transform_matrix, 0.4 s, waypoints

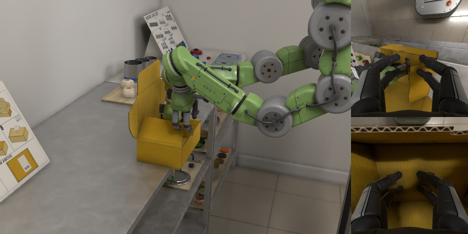R 550 -33 18, 1 0 -100, -2 100 0, 30, tips 19 -23 146, 18 23 146, -18 24 147, -18 -22 146. L 472 72 150, 0 -44 -90, -1 90 -44, 40, tips 18 28 146, 18 -28 146, -18 -28 146, -18 25 146. Base. Camera 115 1332 720, 28 -88 -39, -95 -31 3
right matrix: -1.000 -0.021 0.008 0.550 -0.021 1.000 0.004 -0.033 -0.008 0.004 -1.000 0.018; gripper: 0.030; thumb: 0.019 -0.023 0.146; index: 0.018 0.023 0.146; middle: -0.018 0.024 0.147; ring: -0.018 -0.022 0.146
left matrix: -1.000 -0.008 0.002 0.472 -0.008 0.898 -0.440 0.072 0.001 -0.440 -0.898 0.150; gripper: 0.040; thumb: 0.018 0.028 0.146; index: 0.018 -0.028 0.146; middle: -0.018 -0.028 0.146; ring: -0.018 0.025 0.146
base: 0.000 0.000 0.000

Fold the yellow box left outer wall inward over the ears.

right matrix: -1.000 -0.018 -0.003 0.548 -0.018 1.000 -0.003 -0.033 0.003 -0.003 -1.000 0.007; gripper: 0.038; thumb: 0.019 -0.023 0.147; index: 0.018 0.031 0.148; middle: -0.018 0.028 0.148; ring: -0.018 -0.022 0.147
left matrix: -1.000 0.000 0.001 0.473 0.000 0.845 -0.535 0.161 0.000 -0.535 -0.845 0.171; gripper: 0.039; ring: -0.018 0.026 0.146
